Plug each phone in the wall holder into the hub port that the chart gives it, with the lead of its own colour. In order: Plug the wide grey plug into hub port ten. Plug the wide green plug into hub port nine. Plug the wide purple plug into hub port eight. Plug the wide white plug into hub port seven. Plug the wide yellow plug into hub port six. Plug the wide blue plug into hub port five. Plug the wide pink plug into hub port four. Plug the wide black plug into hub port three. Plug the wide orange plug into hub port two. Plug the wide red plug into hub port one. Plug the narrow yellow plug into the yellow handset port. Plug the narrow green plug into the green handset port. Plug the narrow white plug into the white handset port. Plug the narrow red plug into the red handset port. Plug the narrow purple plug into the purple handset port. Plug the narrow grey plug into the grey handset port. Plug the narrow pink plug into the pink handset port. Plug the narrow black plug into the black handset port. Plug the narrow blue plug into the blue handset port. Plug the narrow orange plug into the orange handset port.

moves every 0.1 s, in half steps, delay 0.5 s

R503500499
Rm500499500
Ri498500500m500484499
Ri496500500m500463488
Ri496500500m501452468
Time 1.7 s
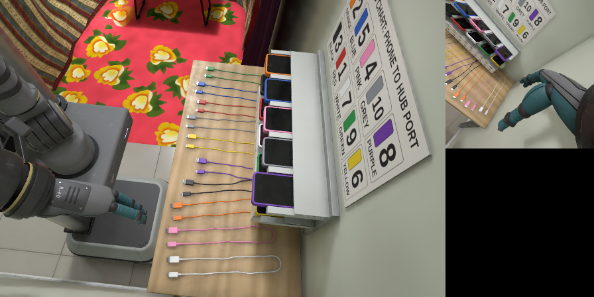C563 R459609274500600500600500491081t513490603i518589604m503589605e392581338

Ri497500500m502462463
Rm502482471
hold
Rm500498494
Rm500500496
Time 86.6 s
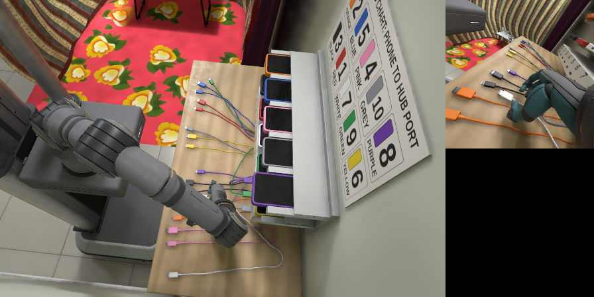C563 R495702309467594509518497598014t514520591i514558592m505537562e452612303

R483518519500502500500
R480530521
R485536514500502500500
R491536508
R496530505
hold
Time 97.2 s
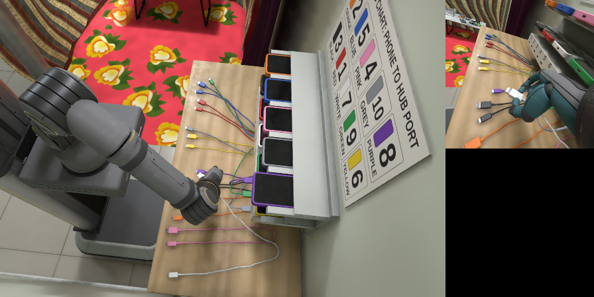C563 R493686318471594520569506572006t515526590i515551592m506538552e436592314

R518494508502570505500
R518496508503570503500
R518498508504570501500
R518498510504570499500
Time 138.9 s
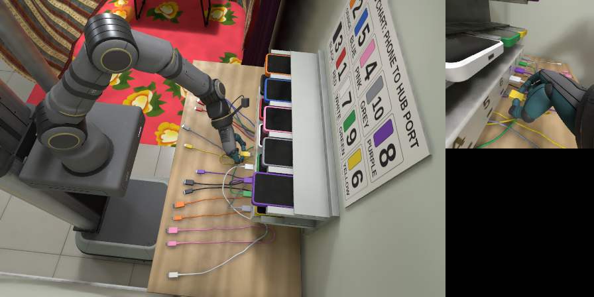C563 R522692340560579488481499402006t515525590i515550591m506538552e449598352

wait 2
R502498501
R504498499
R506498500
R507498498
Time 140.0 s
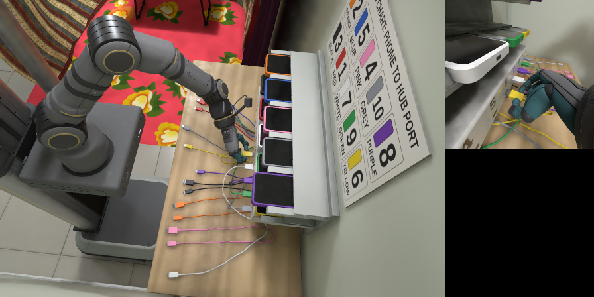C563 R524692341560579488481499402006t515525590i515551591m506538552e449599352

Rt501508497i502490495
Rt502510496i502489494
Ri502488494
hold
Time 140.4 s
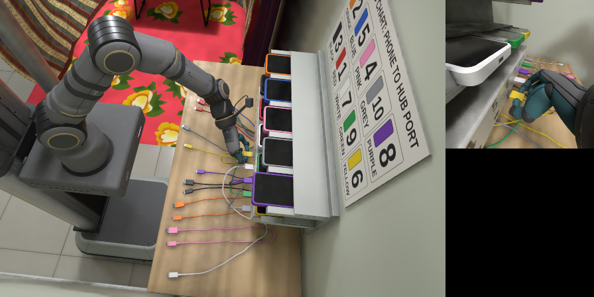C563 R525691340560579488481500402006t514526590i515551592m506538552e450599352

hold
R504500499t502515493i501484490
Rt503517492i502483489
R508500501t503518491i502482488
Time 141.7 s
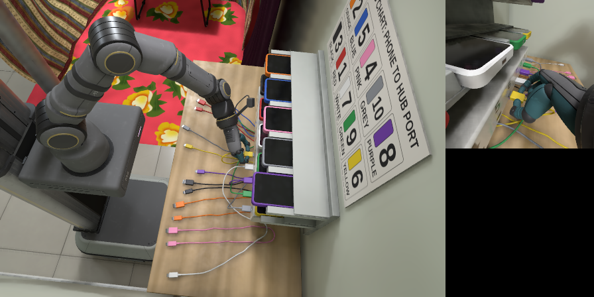C563 R526691340560579488481500402006t513526590i515551592m506538552e450600352

hold
R506500500t504514494i503486492
R502500501t501505498i501495498
R502498501t500499500i500501500
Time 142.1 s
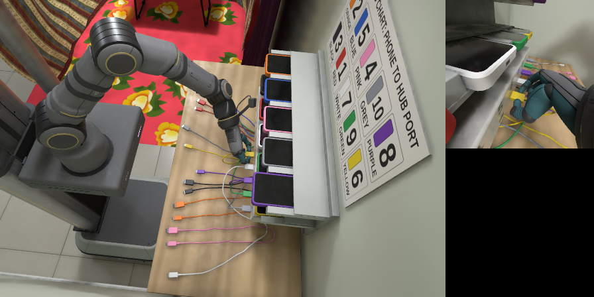C563 R527691340560579488481499402006t512526590i515551592m506538552e451600352

R502496501t500498500
R500492500t500497500i500502500
R498488499t500497500i500502499
R492484499t500496500i500506499m500500502
R482478502500498500500t501498500i499506499m500499505
R464470511500496500500i499504500m500499507
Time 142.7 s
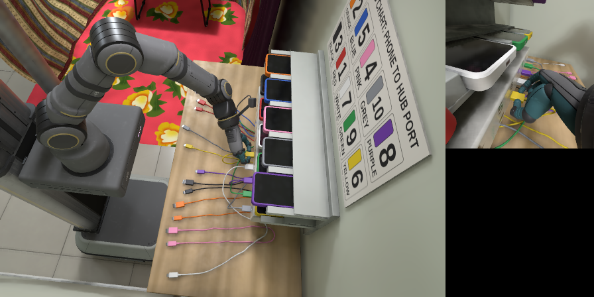C563 R527691340560579488481499402006t512526590i515551592m506538552e451600352

R452464524498488499500m500499506
R457470540494468498500t501500500m500500505
R473482554489448496500i500499500
R489494564487432495500m500500502
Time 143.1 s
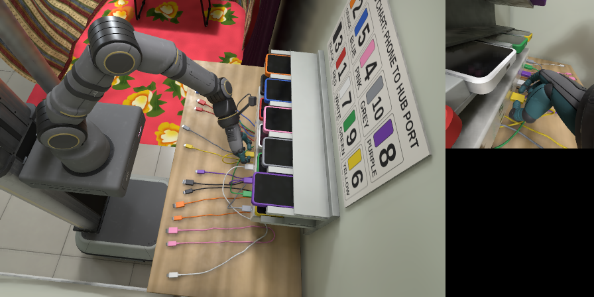C563 R526689340560579488481500402011t512522590i515555591m506537553e450599352

R497502569486426493500
R497504569488424492500m500500501
R494504568490424492500
R487502568492422491500
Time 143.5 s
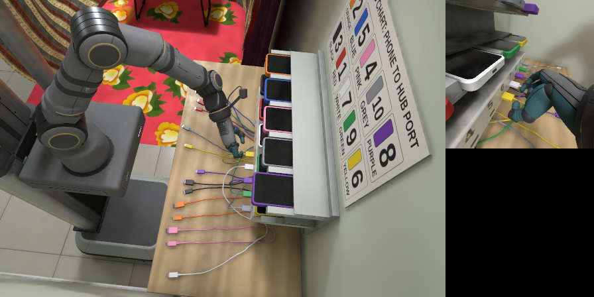C563 R520684344561578491488499401014t513521590i514559591m506536560e443594351

R484502566492422491500
R481502567494420494500
R479500567496422494500
R477500566497420497500
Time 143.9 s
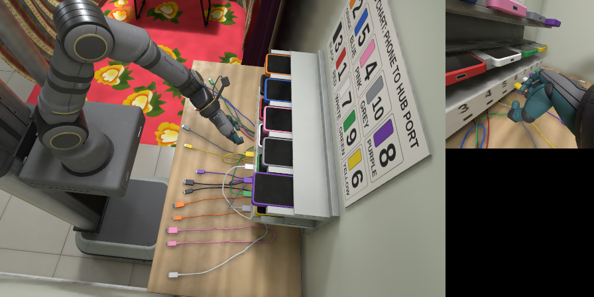C563 R519684356564576510527490404014t514521590i514558591m506536562e438591352

R475498566497422497500
R475498566496422499500
R475498566496422501500
R475496566497424503500
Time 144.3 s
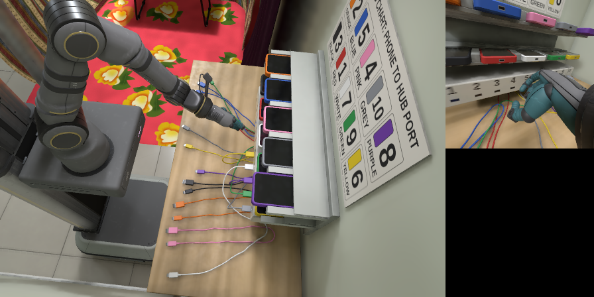C563 R517684368557575534565483426014t514521590i514558591m506536562e435589350

R476498564496426505500
R477498562494428506500
R477500562492428506500
R477500560489430507500
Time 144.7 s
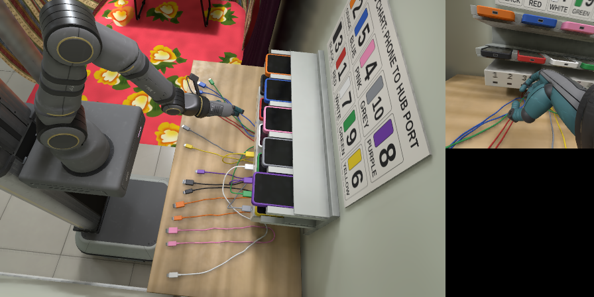C563 R513684380539575553590480462014t514521590i514558591m506536562e435588347

R477502562489432507500
R475506561487432506500e536524500
R470512564485430506500
R463522565484428505500
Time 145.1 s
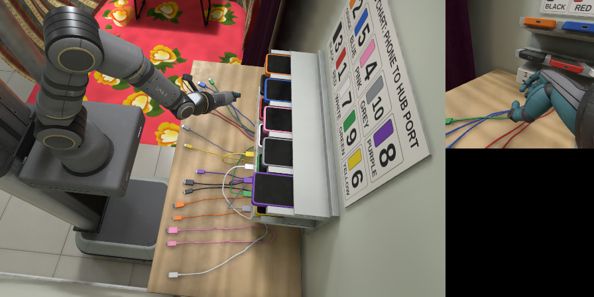C563 R508684392512577562598482504014t514521590i514558591m506536562e438589342

R456532565482428504500
R452554560482436502500
R450572553485450501500
R459578539492468499500
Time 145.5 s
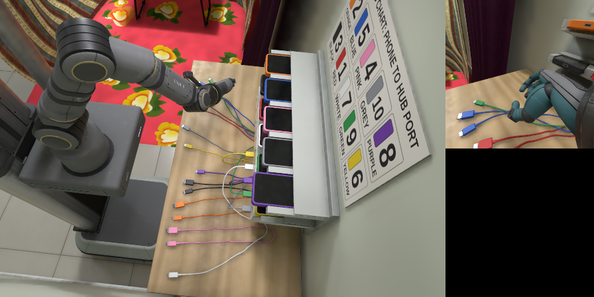C563 R503685402485581556590487542014t514521590i514558591m506536562e443592340

R473570524
R486546510
hold
hold
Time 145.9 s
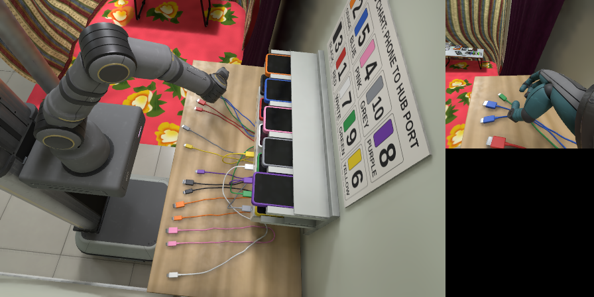C563 R496690413464585537566495575014t514521590i514558591m506536562e450598345

hold
hold
R492504510i500499500
R487508521t501504499i501495498m500500499
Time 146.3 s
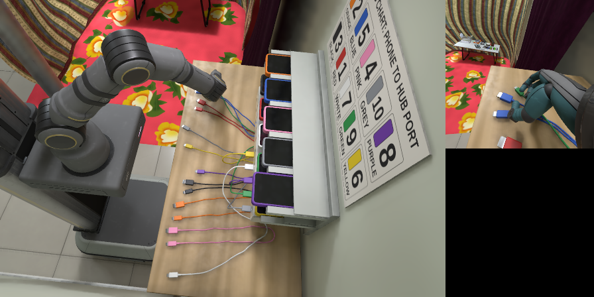C563 R490702418459586529555498584014t514521590i514558591m506536562e456605350

R483518524t500501500i500499500m499500500
R487526519t501505499i501495499m500500499
R492526510t501500501i500500501m500500501
R496522505t500502500i500498500m500501500
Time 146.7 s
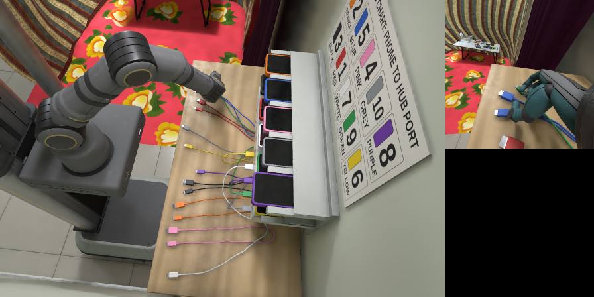C563 R490703418459587529555498584014t514521590i514558591m506536562e456605350

R498512499t500499501i500502501m500500501
hold
R499502497
hold
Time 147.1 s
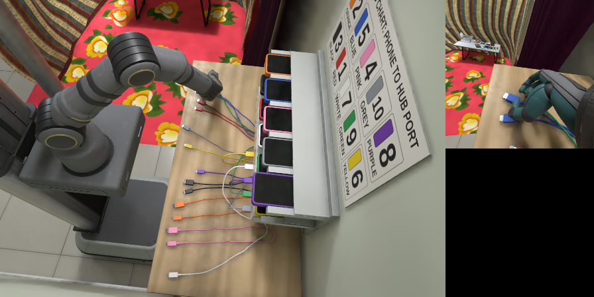C563 R487706422459587529555498584009t514524589i515554591m505536562e457607351

Rt499498501
hold
hold
R499500497t500504500i500495500
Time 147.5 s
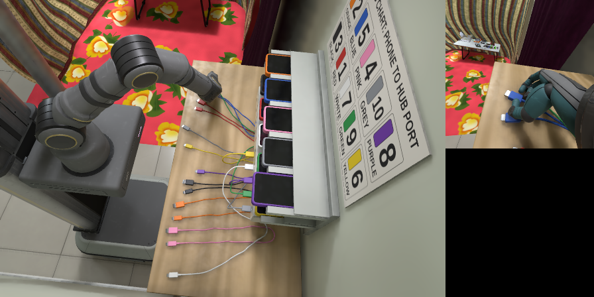C563 R487708422459587529555498584009t515524590i515555592m505536562e458609351

R499498497
Ri500495500
R500498500t499499500i500499500
R500500506t500500499i501498498m500500499
R498502512t500501499i501497498m500500497
R498504518t500503499
R498504518m500500497
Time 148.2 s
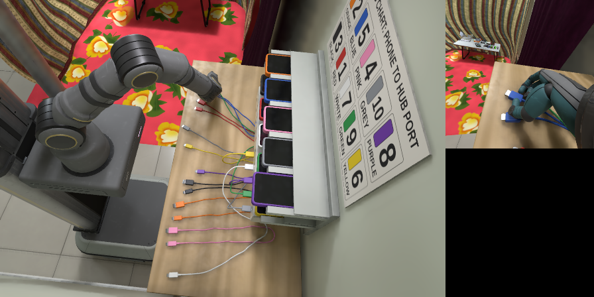C563 R487708422459587529555498584006t515526590i515553592m505536563e458609352

R497508514i500498500m500500497
R499510508
R499512502m500500498
R500510500m500500498
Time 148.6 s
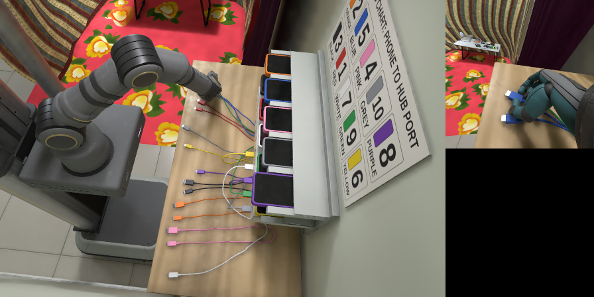C563 R487708423459587529555498584006t515525590i515551591m505536562e458609352

hold
hold
hold
Rt501506498i501494498
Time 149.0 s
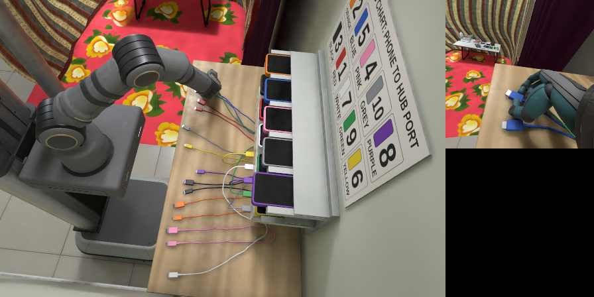C563 R487709426459587529555498584006t515525590i515551591m505536558e459610353

Rt501510496i501491496m500501499
R499504497t501511495m500501498
R499500497i502490495
R499496497t501512495m500500498
R499490497i502489494
R501482498t501510495i501491495m500500498
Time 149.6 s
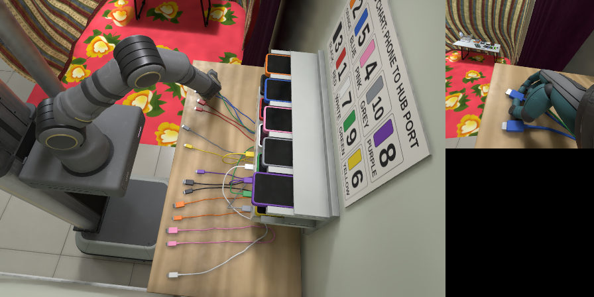C563 R487709426459587529555498584006t515526590i515551592m505537556e459611353

R501474498t501507497i501494497
R501472498t501506498i501495498
R501472498
R501480498
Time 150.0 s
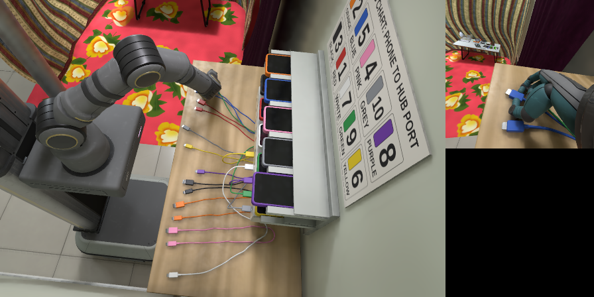C563 R487709426459587529555498584006t515526590i516551592m505538554e459610353

hold
hold
hold
hold
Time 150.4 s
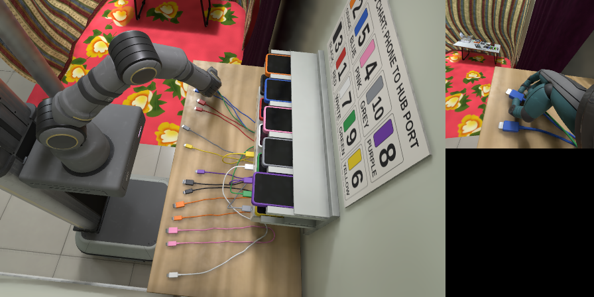C563 R487706426459587529555498584006t515526591i515551592m505538553e457608353

hold
hold
hold
hold
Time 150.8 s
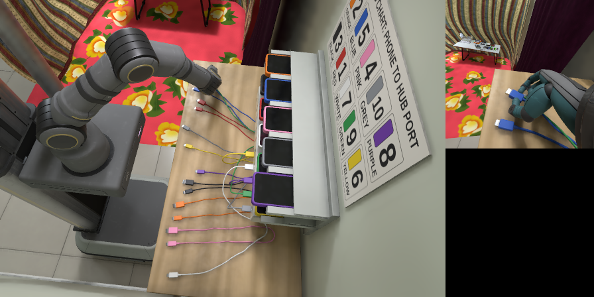C563 R487704426459587529555498584006t515526591i515551592m505538553e456606353

R503476497
R507454492500504500500
R517434481504518499500
R526428469508536501500
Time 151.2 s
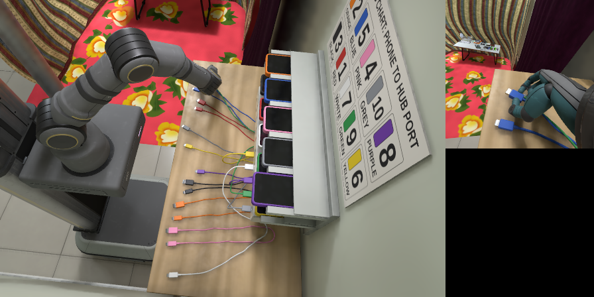C563 R487704426459587529555498584006t515526591i515551592m505538553e456606353

R533434459513552500500e466452446
R533446452515558499500e466456446
R531462452513558498500
R527472452511554498500
R525480453510552497500
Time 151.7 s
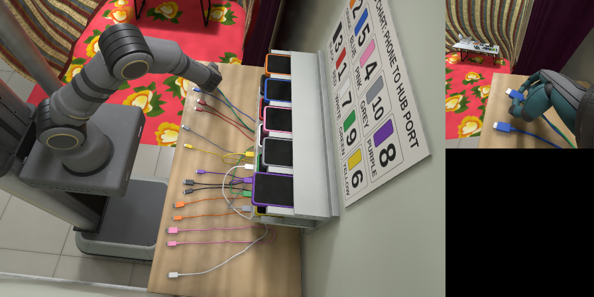C563 R488698425460587530557498582006t515526591i515551592m505538553e453603352

R523484451510552497500
R523486451508554496500
R524486449508556496500
R522488448508558496500t500507496i501494497
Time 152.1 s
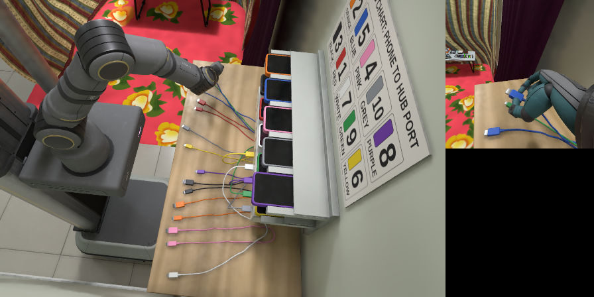C563 R493688419473584547579492560006t515526591i515551592m505538553e447595344

R523490446506560494500t500508496i501493497
R521492444506562496500t500509495i501491496
R522494442504564495500t501510495i502490495
R523494440503566497500t501511494i502489494
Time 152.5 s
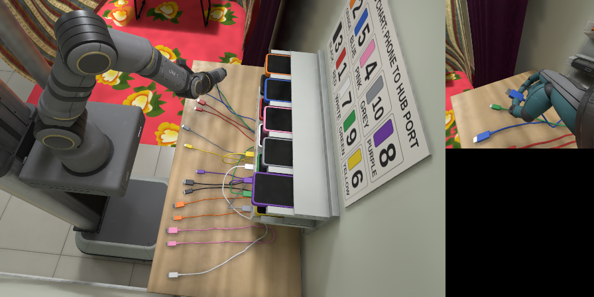C563 R498685411490581558593488534006t515526591i515551592m505538553e440591344

R523496440503566497500t501512494
R523496440503568499500
R523496438503568499500
R523496438502570501500
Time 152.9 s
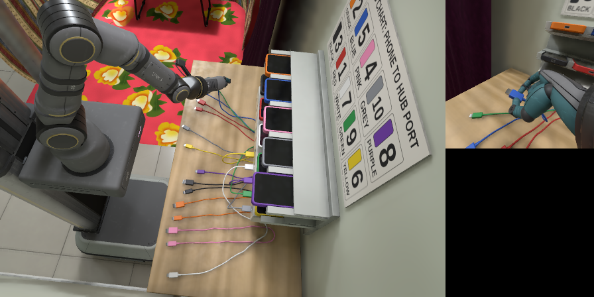C563 R502684403512579560599484501006t515526590i515551592m505538553e434588348

R524496436501570503500
R523496438502572505500
R523498438504572506500
R523500438504572506500
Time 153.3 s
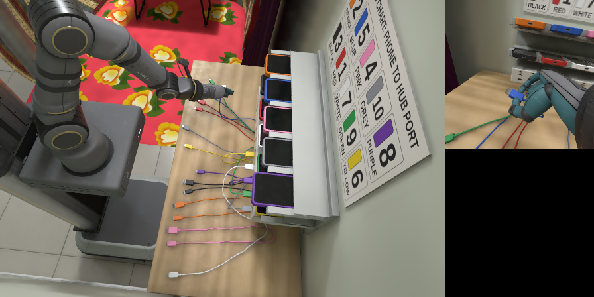C563 R506683393535577553592483465005t515526590i515551592m505538553e431587351

R522502436506570506500
R520504435506570506500
R519506433508570507500t502510495i502491496
R517512432508570507500t501509496i501492497
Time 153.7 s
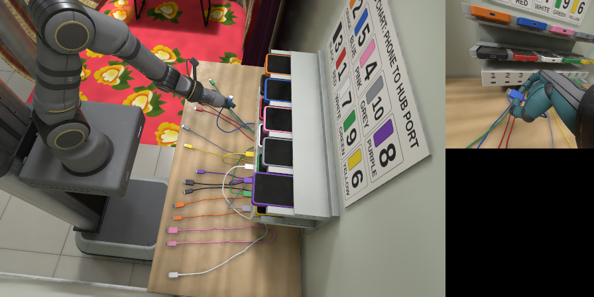C563 R510682382552577537571484432005t515527590i515551592m505538553e430587354

R516518429510568508500t501507496i501493497
R520530429509558505500t501505498i501495498
R527540433507544504500
R535542447503528503500
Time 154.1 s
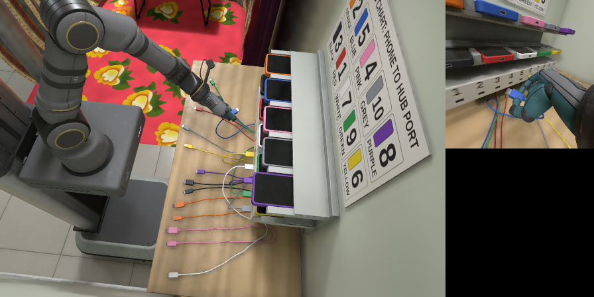C563 R514682371560578517539489409005t515527590i515551591m505538553e434590356

R537536466
R529524483502504501500
hold
hold
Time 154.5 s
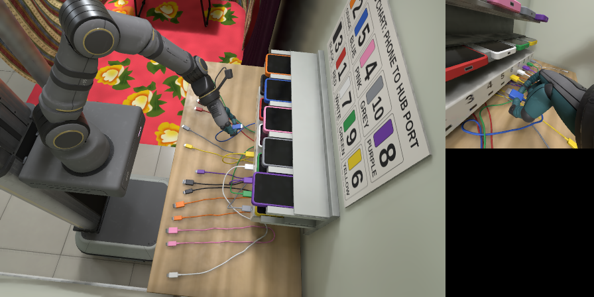C563 R516685359560580497502495400005t515526590i515551592m505538553e440594357

hold
hold
R503500497
R508500496
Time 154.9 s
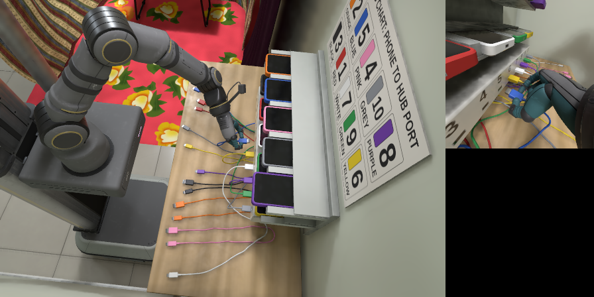C563 R521692352558581491490496401006t515526590i515551592m505538553e447599358

R513502494
R515502494
R510502495
hold
hold
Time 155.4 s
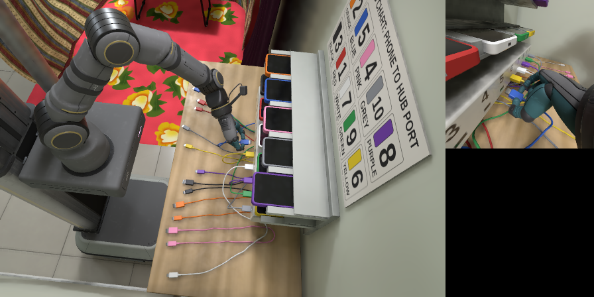C563 R522692351558581492490497401006t515526590i515551592m505538553e448599357

hold
R503500499
R507500498
R510500497
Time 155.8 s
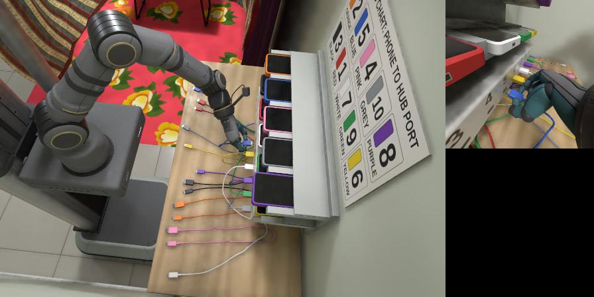C563 R524692351558581492490497401006t515526590i515551592m505538553e449600357

R510500497
R510498497t500507497i501494497
R511496498t500508496i501493496
R512494496t501509496i502492496
R510494495t501510495i502491495
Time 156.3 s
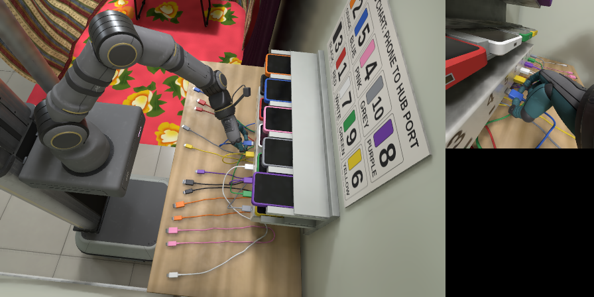C563 R525693351558581492490497401006t516526590i515551592m505538553e449601357

R510494495t501512495i502490495
Rt502512494i502489494
hold
hold
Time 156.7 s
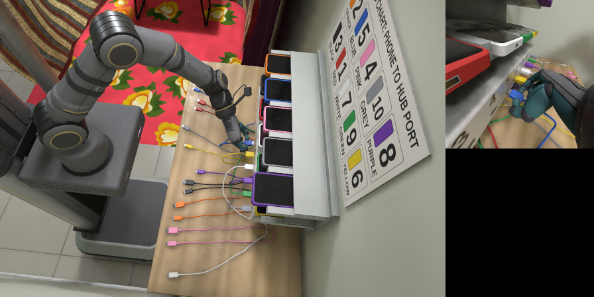C563 R525692351558581492490497401006t515526590i515551592m505538553e449601358

hold
R508498496t503517491i503485491
Rt503518490i503483490
R511498498t503519490
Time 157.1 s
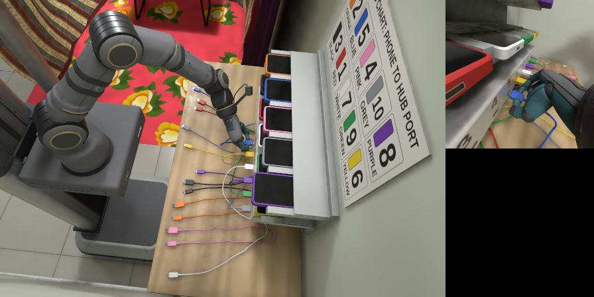C563 R526691351558581492490497401006t514526590i515551592m505538553e449601357

R513500498i503483489
R515500499
R518500498i503482488
R520502498
R518502498
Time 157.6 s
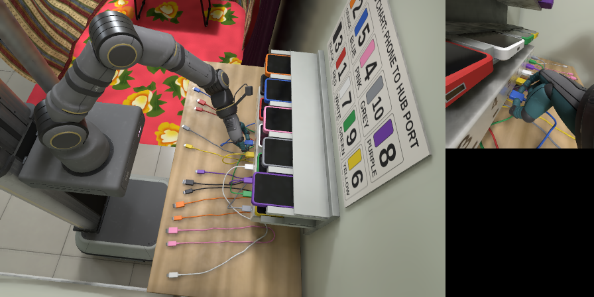C563 R526691351558581492490497401006t514526590i516551592m505538553e449601357

R515502499
hold
hold
hold
